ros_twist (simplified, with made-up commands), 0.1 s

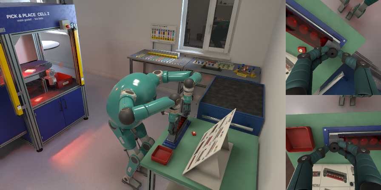R 439 -254 103, 1 1 -100, -4 100 1, 21, tips 0 -19 146, 12 20 147, -12 19 147. L 432 12 101, 0 0 -100, -55 84 0, 20, tips 0 18 145, 12 -18 146, -12 -19 146. Base. Camera 773 -1204 874, -45 77 -46, 86 51 1

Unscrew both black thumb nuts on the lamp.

right_twist: {linear: {x: 0.008, y: 0.001, z: -0.001}, angular: {x: -0.05, y: 0.01, z: 2.08}}
right_gripper: {position: 0.003}
right_thumb: {thumb_x: 0.000, thumb_y: 0.033, thumb_z: -0.016}
right_index: {index_x: 0.000, index_y: -0.023, index_z: -0.011}
right_middle: {middle_x: 0.000, middle_y: -0.030, middle_z: -0.009}
left_twist: {linear: {x: -0.006, y: -0.007, z: 0.002}, angular: {x: -0.03, y: -0.03, z: 2.13}}
left_gripper: {position: 0.004}
left_thumb: {thumb_x: 0.000, thumb_y: 0.000, thumb_z: 0.000}
left_index: {index_x: 0.000, index_y: 0.000, index_z: 0.000}
left_middle: {middle_x: 0.000, middle_y: 0.000, middle_z: 0.000}
cmd_vel: {linear: {x: 0.000, y: 0.000}, angular: {z: 0.00}}
